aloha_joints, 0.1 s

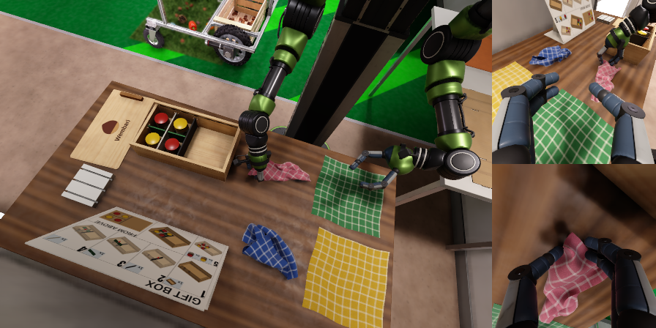R joints 6 -6 74 41 -45 110, 434 -209 21, 0 0 -100, -77 -64 0, 32, tips 0 -25 145, 12 24 147, -12 24 147. L joints 18 -14 93 61 -107 -4, 405 107 201, 54 -70 -47, -81 -59 -5, 45, tips 0 32 145, 12 -30 146, -12 -30 146. Torso joints 843. Base. Camera 777 -179 813, -41 -8 -91, -34 94 7
[0.311, -0.248, 1.628, 1.072, -1.874, -0.063, 0.35, 0.000, 0.032, 0.145, 0.012, -0.030, 0.146, -0.012, -0.030, 0.146, 0.111, -0.108, 1.294, 0.709, -0.792, 1.921, 0.25, 0.000, -0.025, 0.145, 0.012, 0.024, 0.147, -0.012, 0.024, 0.147, 0.843, 0.000, 0.000, 0.000]

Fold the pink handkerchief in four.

[0.311, -0.247, 1.627, 1.072, -1.874, -0.063, 0.36, 0.000, 0.032, 0.145, 0.012, -0.030, 0.146, -0.012, -0.030, 0.146, 0.114, -0.103, 1.279, 0.716, -0.787, 1.910, 0.25, 0.000, -0.025, 0.146, 0.012, 0.024, 0.147, -0.012, 0.024, 0.147, 0.843, 0.000, 0.000, 0.000]
